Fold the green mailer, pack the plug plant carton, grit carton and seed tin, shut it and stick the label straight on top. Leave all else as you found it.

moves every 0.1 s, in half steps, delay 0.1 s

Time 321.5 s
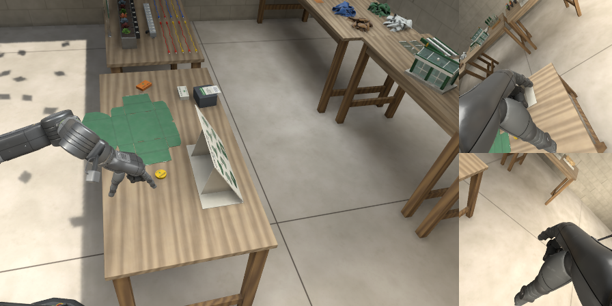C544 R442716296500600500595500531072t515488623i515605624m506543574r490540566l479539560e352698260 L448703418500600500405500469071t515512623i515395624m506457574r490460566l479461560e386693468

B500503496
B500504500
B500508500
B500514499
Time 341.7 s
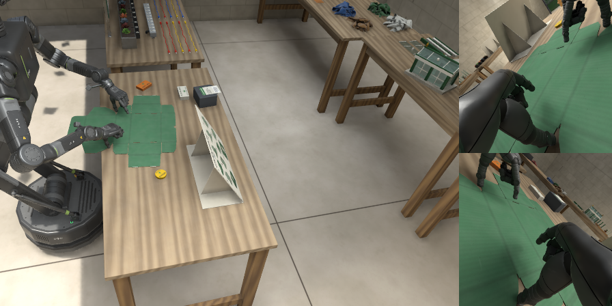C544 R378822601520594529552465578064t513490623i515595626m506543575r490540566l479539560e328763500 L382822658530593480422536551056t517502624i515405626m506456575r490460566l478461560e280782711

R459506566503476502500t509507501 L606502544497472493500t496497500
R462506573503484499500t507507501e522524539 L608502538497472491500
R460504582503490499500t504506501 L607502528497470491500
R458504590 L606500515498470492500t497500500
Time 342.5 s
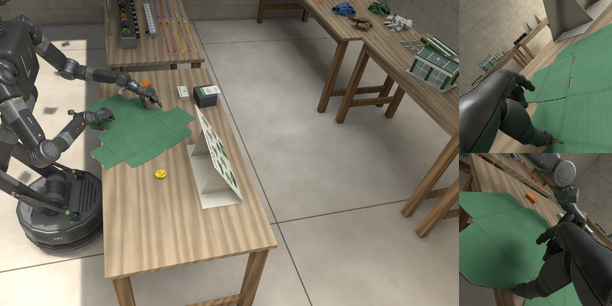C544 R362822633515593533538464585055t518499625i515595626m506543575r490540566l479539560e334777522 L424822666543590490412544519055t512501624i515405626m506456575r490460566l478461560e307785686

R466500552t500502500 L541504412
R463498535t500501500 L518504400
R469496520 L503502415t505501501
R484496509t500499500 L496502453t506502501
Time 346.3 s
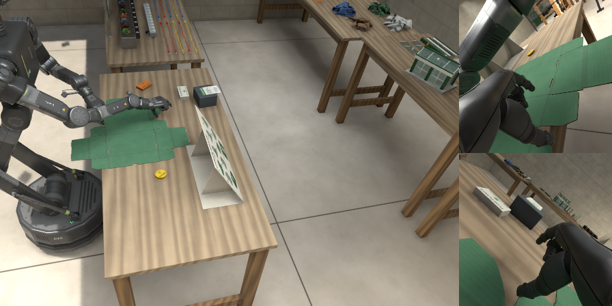C544 R435819657538589525575455549055t516499625i515595626m506543575r490540566l479539560e349770575 L355819623526593475433536565056t515502625i515405626m506456575r490460566l478461560e269789701

R502518504e501490516 L511518488
R482510490e496510481 L517512500
R470504477e492526451 L528506505
R477504442t500498499e493530422 L518502530
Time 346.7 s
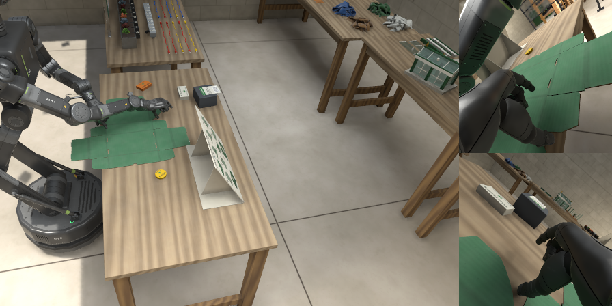C544 R433821656538589525575455549053t515501625i515595626m506543575r490540566l479539560e349770573 L360822622526593475433536565056t515502625i515405626m506456575r490460566l478461560e272790700

R494504413t500496499e499520407 L497500557
R512504409 L506502582
R521502424t496493499 L530504591500496500500
R523502435t496493499 L552504594502490501500t497501499
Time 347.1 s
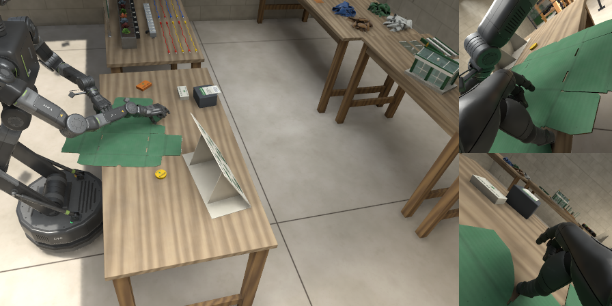C544 R434821641538589525575455548054t518501625i515595626m506543575r490540566l479539560e350772558 L362822636526593475432536564054t517500625i515405626m506456575r490460566l478461560e273782712

R519504440t496494499 L564504590502484501500t497502499
R518504439t496495498 L576504584501480498500t496503499
R518504439 L584502575499476497500t495503499
R518504439t495495498 L591502565499474497500
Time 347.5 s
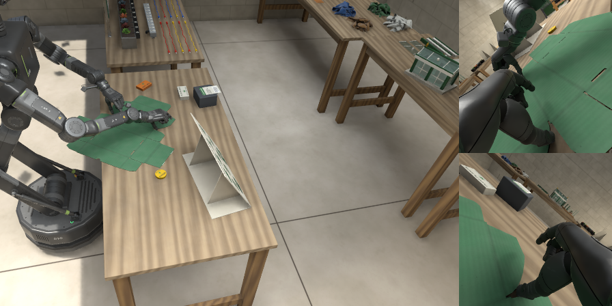C544 R438821630538589525575455548056t516498624i515595626m506543575r490540566l479539560e352770549 L376823654529593479424536554055t517501624i515405626m506456575r490460566l478461560e278778717

R517504444 L597502557498474496500
R515504447 L601502548497474493500t495501500
R513504446 L604502540498472492500
R506504449t497497500 L604502533498472492500
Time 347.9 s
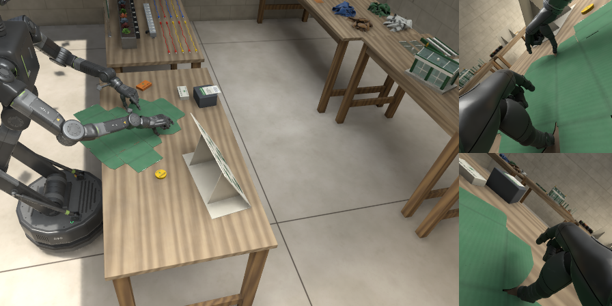C544 R441821620538589525575455548057t514497623i515595626m506543575r490540566l479539560e353768542 L396822665535592483416539539059t515504624i515405626m506456575r490460566l478461560e288781711

R500504451 L603502530498472492500
R493504457 L606502527498472492500t497497501
R492506463 L606504519498474492500t498496501
R499506470t499497500 L605504514498480492500
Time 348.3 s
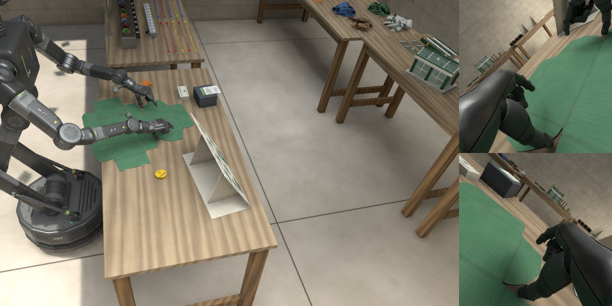C544 R441821612538589525575455548056t514499624i515595626m506543575r490540566l479539560e351767535 L418821671542590489412543522059t513505624i515405626m506456575r490460566l478461560e301783699

R508504478 L597504511499488494500t500495501
R509504487t499496499 L563504507
Lt501496500
L502504497t501497500
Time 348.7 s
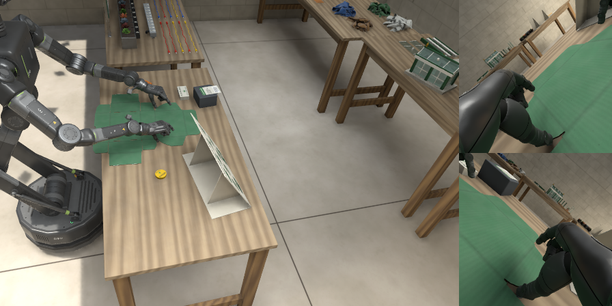C544 R442821610537589525575455548057t516497624i515595626m506543575r490540566l479539560e352766534 L431821673543590491412544517056t513502625i515405626m506456575r490460566l478461560e313778694

L498504496t501497500
Rt497498500
R491492496500504500500t498505500i500497500 L497492493503504499500t502496500i500503500
R470462498498510506500t499509497i500491493 L494466488505516506500t502494497i500509494e509482523
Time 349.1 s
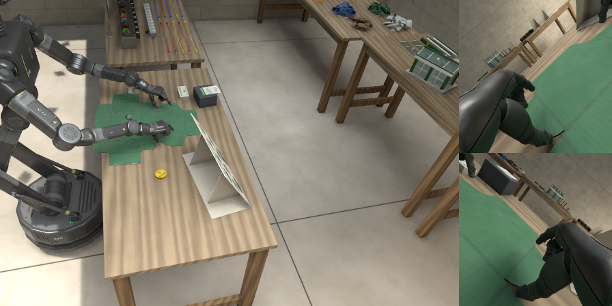C544 R442821609538589524576455548056t514498624i515594626m506543575r490540566l479539560e352766534 L431821673543590491412544518053t514499625i515406626m506456575r490460566l478461560e313778695

R441442505498516511500t501513490i500489490 L486446478509528511500t502490491i500510490
R410452511496518512500t501513484i500489484 L471448465511534512500t501488483i500511485
R389480513495518514500t501510486i500495491e463528477 L459468450511534515500t501491485i501507488
R386494514495518514500t500504492i500497493e464530485 L455484445511534515500t499497492
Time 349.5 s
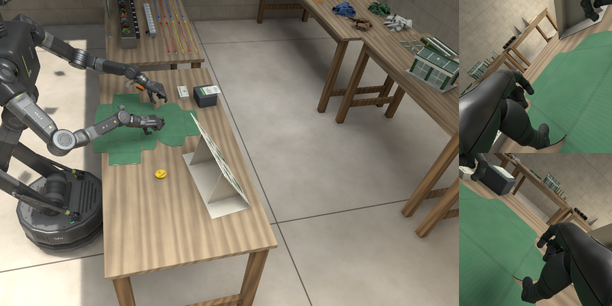C544 R426813610533593518584463539033t516514610i515580611m506543575r490540566l479539560e346770526 L426813666533594489415535539032t516486610i515420611m506456575r490460566l478461560e315773702

R385500515495520514500t500501498i500499500e465532495 L456494440510534514500t499500499i500500501
R386504514495520514500t500504500i501495500m500500498r500500498l500500499e463534504 L457504443510534514500t500495499i500504499m500500498r500500499l501499499
R385502515495518514500t500500499i500499500m500500499r500500499l500499500e464532509 L458504442511532515500t500499500i499500500m500500499r500500501l501500500
R382502516497518515500t500504499i500496498m500500499r500500499l500500499e465534515 L456504440511532515500t500496499i500504498m500500499r500500499l501500499
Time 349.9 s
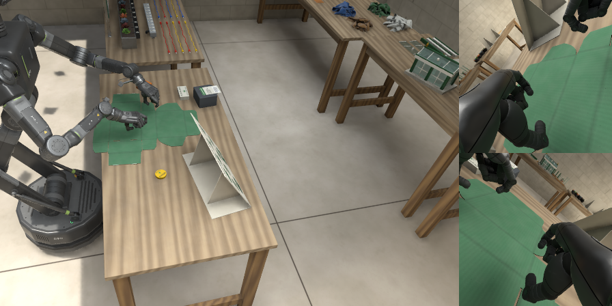C544 R403813612526596511592472528028t516517608i516577611m506543573r490540565l479539559e338776526 L417813654521597491424522561028t516482608i516423610m506456573r490460565l479461559e318770702

R380502515497518515500t501507499i501493497m500500497r500500497l500500497e464536521 L454506439511534515500t501494499i501506498m500500497r500500497l500500497
R383504514494518515500t500499499i500502498m500500501r500500501l500500501e463536528 L457506443510534514500t501492498i501509497r500500497l501500497
R380504515494518515500t500499499i500501499l500500501e461536536 L456508440510534514500t500503499i500498499m500500501r500500502l500500501
R380504515494520515500t500495500i500505500r500500502e458536539 L457518443511532515500r500500502l500500502
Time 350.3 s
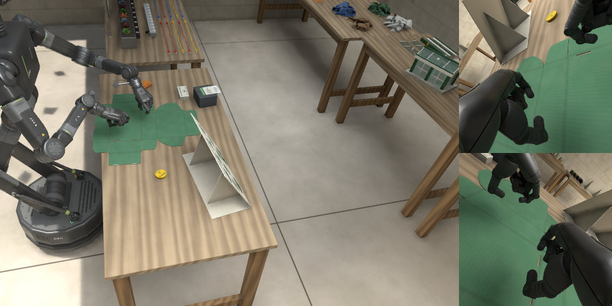C544 R379814614517598506597482516026t516519607i516576608m506543574r490540565l479539559e330783531 L408815642509599495439510578019t516477607i517429607m506456571r490460563l479461557e321769699

R380506515495520514500t500498500e453538543 L464532451510530514500l500500502
R382512516495518514500e449536545 L475556466506524512500r500500501l500500501
R396532513495516514500e449532535 L485566480504516508500
R432564511e454522517 L493554493
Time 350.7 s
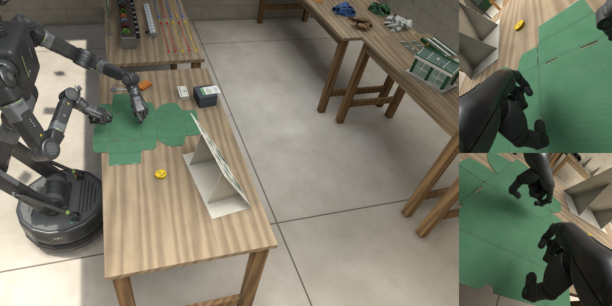C544 R356817617509600502600491503029t516517607i516577608m506543574r490540566l479539560e320791538 L402826635500600499453501588029t516484607i516423608m506456574r490460566l479461559e325769692

R467576506498504503500e467512502 L498532499
R488548504 L500524500
R496516502 L498518499
L498510499
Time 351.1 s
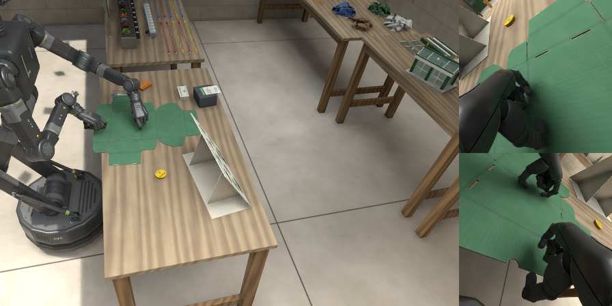C544 R351827618507600500600493501029t516517607i516578608m506543574r490540566l479539560e316792539 L402830634500600499453501588029t516484607i516423608m506456574r490460566l479461560e325771690

L497510501i500499500
hold
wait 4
R503498499
hold
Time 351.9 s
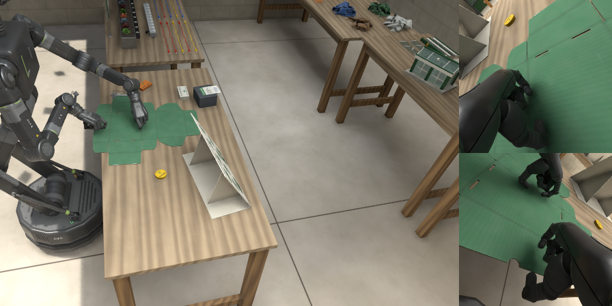C544 R351827617507600500600493502029t516517607i516578608m506543574r490540566l479539560e316792539 L402831634500600500453500588029t516484607i516423607m506456574r490460566l479461560e325771690

Lt501500500
R502500501
hold
R502506501 L498512499
R501520503 L498518499
R507526505499502502500 L498522499i499499500
